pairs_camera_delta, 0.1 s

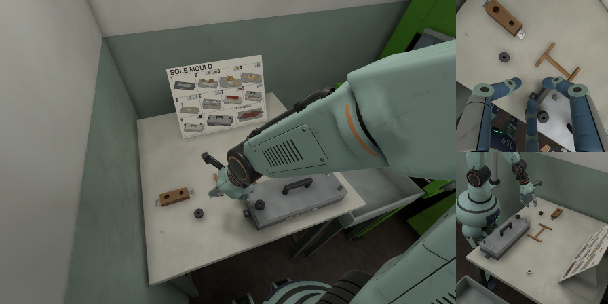R -2 109 599, -19 39 90, 88 -35 34, 41, tips 0 -29 147, 25 14 146, -25 15 147. Base. Head -19 50. Camera 1526, 0 -65 -76

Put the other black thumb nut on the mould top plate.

position x=-41 y=+17 z=+12 rotation rx=+1.0 ry=-9.2 rz=-17.1 grip=+1 thumb thumb_x=+0 thumb_y=+0 thumb_z=+0 index index_x=+0 index_y=+0 index_z=+0 middle middle_x=+0 middle_y=+0 middle_z=+0 | base forward=+0 left=+0 turn_left=+0.0
